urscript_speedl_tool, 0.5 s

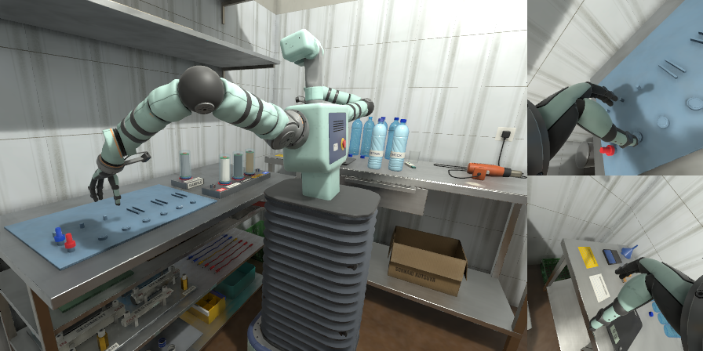R 245 79 1519, 0 100 1, 2 -1 100, 81, tips 13 -10 103, 18 89 104, 3 90 105. L -447 275 692, 0 100 1, 92 0 -39, 68, tips 13 1 105, 20 -80 105, 5 -79 105. Base. Camera 393, 1 26 97, 100 -3 0

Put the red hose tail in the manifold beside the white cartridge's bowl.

speedl(in_tool([0.001, -0.001, 0.000, 0.00, 0.00, 0.00]), a=5) # right
rq_move(0) # right
set_thumb([0.000, 0.000, 0.000]) # right
set_index([0.000, 0.000, 0.000]) # right
set_middle([0.000, 0.000, 0.000]) # right
speedl(in_tool([-0.192, -0.017, 0.049, 0.01, -0.01, -0.63]), a=5) # left
rq_move(40) # left
set_thumb([0.000, 0.000, 0.000]) # left
set_index([0.000, 0.000, 0.000]) # left
set_middle([0.000, 0.000, 0.000]) # left
set_base([0.000, 0.000, 0.000])
